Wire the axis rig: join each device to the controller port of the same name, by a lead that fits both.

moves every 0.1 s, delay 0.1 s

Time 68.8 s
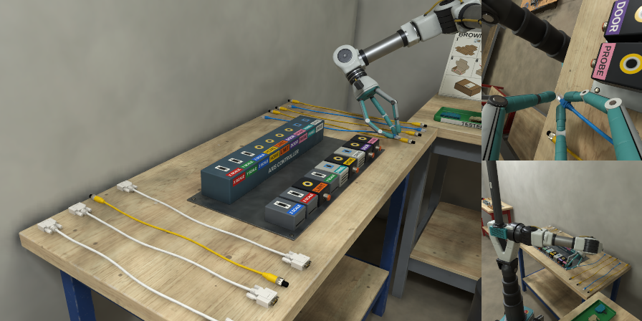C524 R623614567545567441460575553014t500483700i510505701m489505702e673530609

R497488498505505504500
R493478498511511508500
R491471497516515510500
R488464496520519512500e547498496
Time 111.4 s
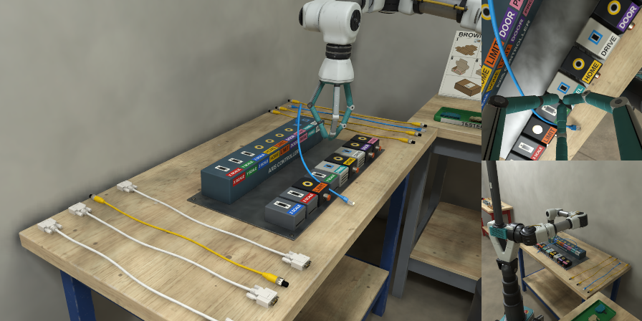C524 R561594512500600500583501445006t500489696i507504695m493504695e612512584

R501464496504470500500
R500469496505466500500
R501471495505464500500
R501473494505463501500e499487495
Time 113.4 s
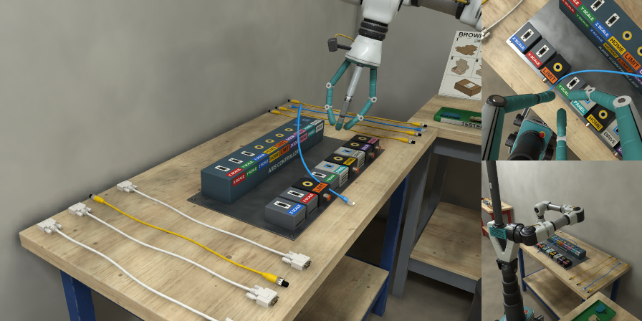C524 R562581491475597497526510596023t500482699i516509699m484509699e607507577

R503525496498463505500
R503526497498463504500e517525520
R504526497497463504500e519523520
R505526498497463504500e519525519
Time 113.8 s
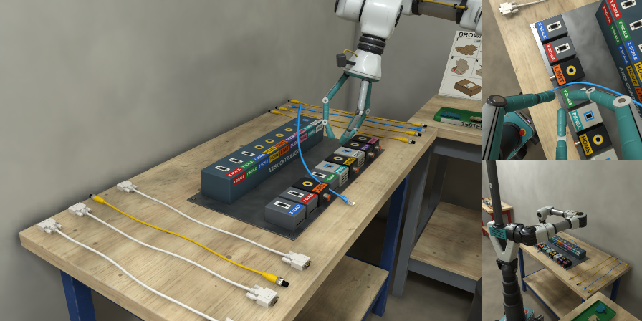C524 R562589489475595485486512598023t500482699i516509699m484509699e611515583

R506526499496463504500e520526518
R506526500496463504500
R505525500496463503500
R505525500496463503500
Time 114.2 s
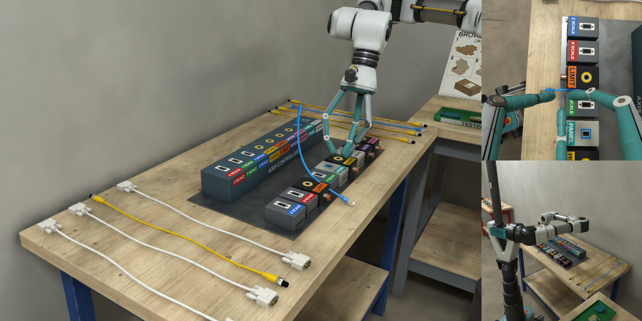C524 R564598488480594472448514584023t500482699i516509699m484509699e616522588

R505525500496464502500
R504524499495466502500
R503520499496472501500
R502515499497478501500
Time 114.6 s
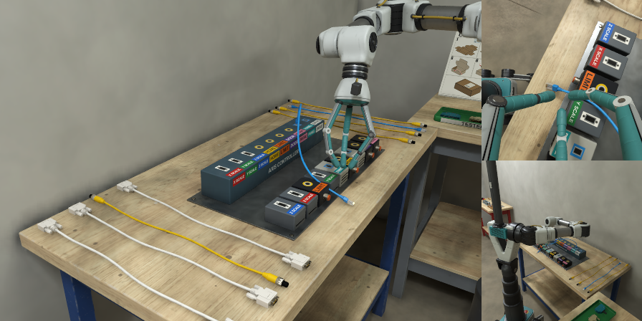C524 R566605488491592462420516558023t500482699i516509699m484509699e619530590

R502509499
hold
hold
R501499499500499500500
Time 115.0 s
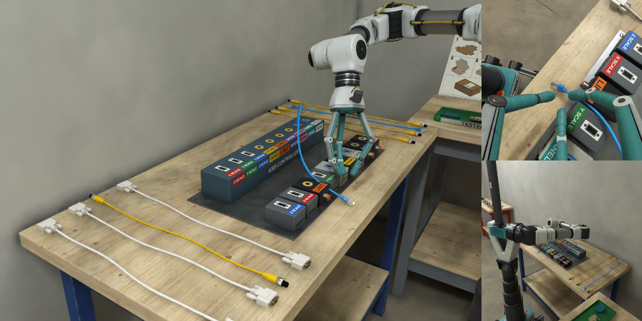C524 R567609487497591458411517541023t500482699i516509699m484509699e619534590

hold
hold
hold
R502504495
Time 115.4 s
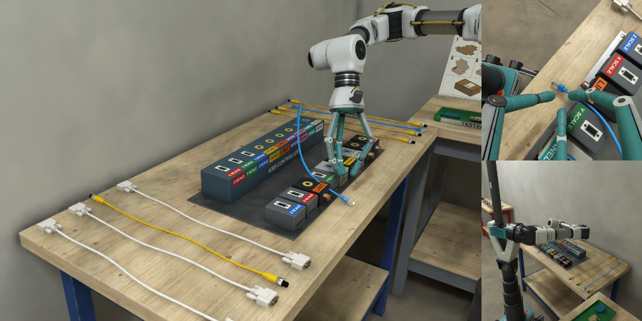C524 R567610488498591458410517541023t500482699i516509699m484509699e619534590

R503509492
R505517488
R505522485500500499500
R505525484e492511493
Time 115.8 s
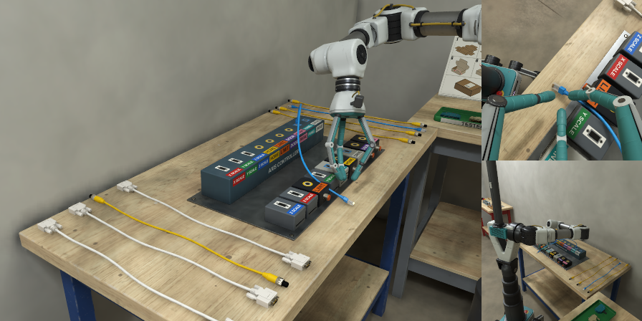C524 R568613485498591458410517541023t500482699i516509699m484509699e618535589

R503525484e492511493
R502521487e493510493
R501517490e496508496
R501512493
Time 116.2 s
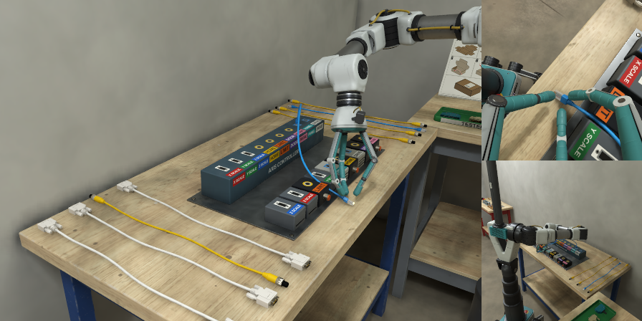C524 R569620481499591458410518541023t500482699i516509699m484509699e615539586

R500508495
Rm500501500
R500502498
R501500499499499500500m500502500
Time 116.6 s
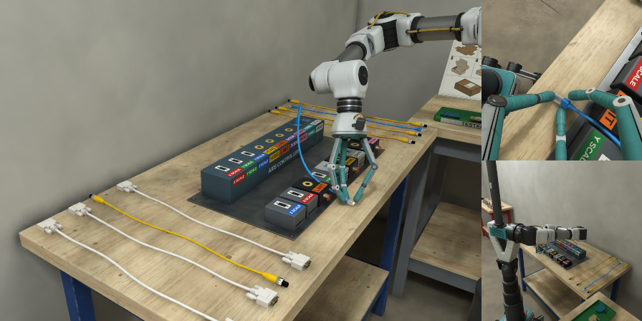C524 R569623480499591458410518541023t500482699i516509699m484508699e614540585

R501500499
Rm500503500
R500500499
R500500499500500500500
Rm499503501
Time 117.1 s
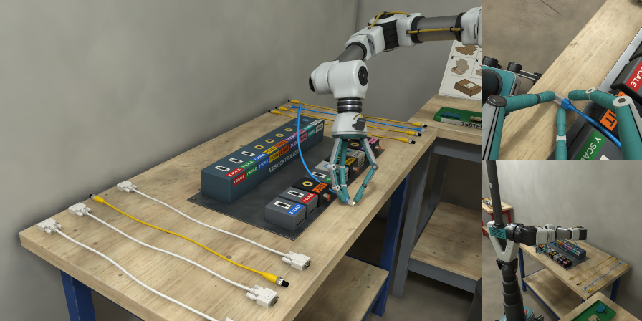C524 R569623480499591458410518540023t500482699i516509699m485508699e614540585

Rm499504501
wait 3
R500500499m500504500
hold
hold
Ri487493499m508496500
Rm514492498
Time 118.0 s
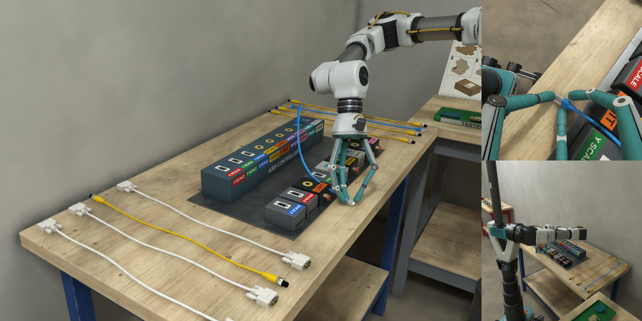C524 R569623480499591458410517541023t500482699i516509699m485509699e614540585

R500500499
Ri486494496m512495497
Ri479493493m511496498
Ri475494490
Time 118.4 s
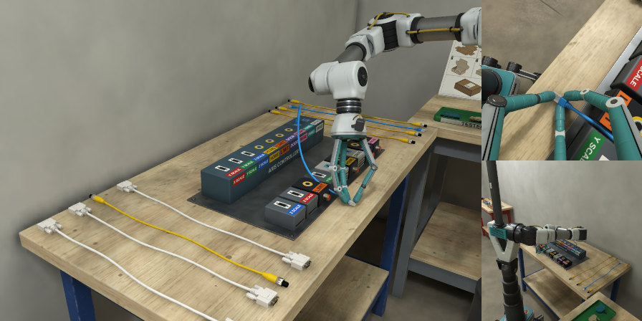C524 R568624480499591458410518540014t500482699i511504701m490503700e614540585

Ri473496489
Ri473498489
Ri472499489m515498496
hold
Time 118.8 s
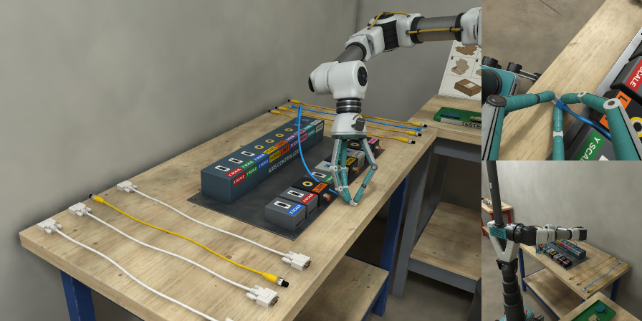C524 R569623480499590457410518540013t500482699i505502699m485501702e614540585

Ri498499499
Ri497498498
Ri494497496
R501499499i486497493
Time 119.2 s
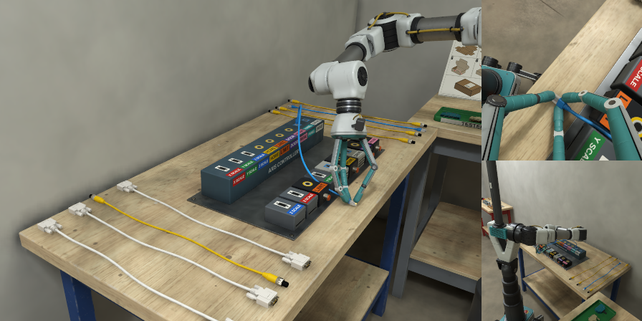C524 R569624480499591457410518540014t500482699i509502700m488502702e614540585

R501498499i480498492
R500494500i475498490
R499488501
R497480502
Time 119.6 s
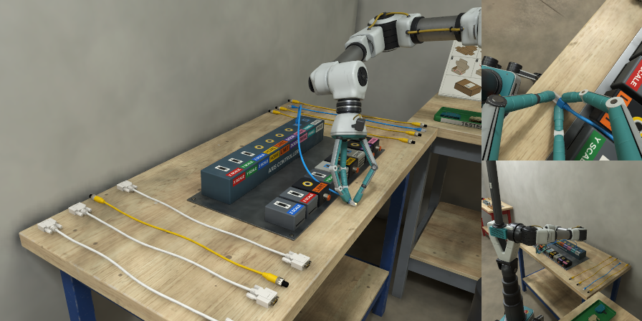C524 R569624480499590457410518540013t500482699i508502698m487502702e614540585

R496474502
R495470503
R495469503
R495472503
